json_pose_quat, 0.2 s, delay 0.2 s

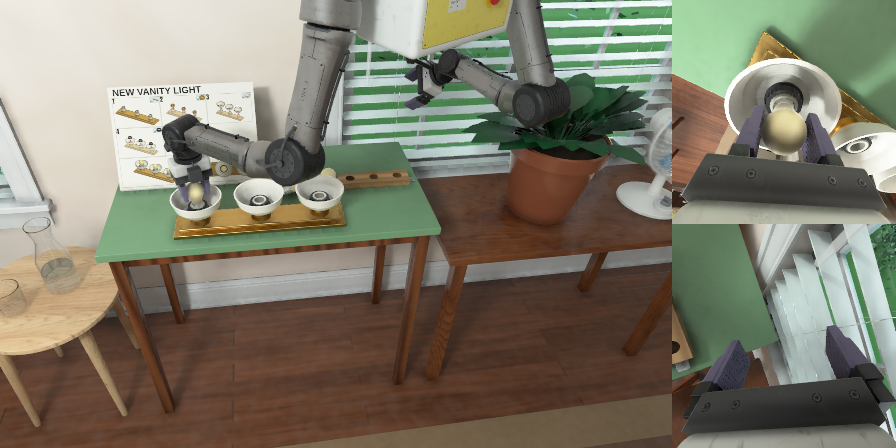R 268 -257 230, 72 19 -67, 64 -56 53, 94. L 332 467 117, 0 0 -100, -13 -99 0, 47. Base. Camera -715 850 874, 60 -50 -63, -63 -78 2
{"right": {"position": [0.268, -0.257, 0.230], "rotation": [0.106, 0.792, 0.455, 0.392], "gripper": 0.094}, "left": {"position": [0.332, 0.467, 0.117], "rotation": [0.002, 0.998, -0.065, -0.002], "gripper": 0.047}, "base": [0.000, 0.000, 0.000]}

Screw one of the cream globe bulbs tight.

{"right": {"position": [0.268, -0.258, 0.230]}, "left": {"position": [0.332, 0.467, 0.116], "rotation": [0.001, 0.908, -0.419, -0.001], "gripper": 0.037}}
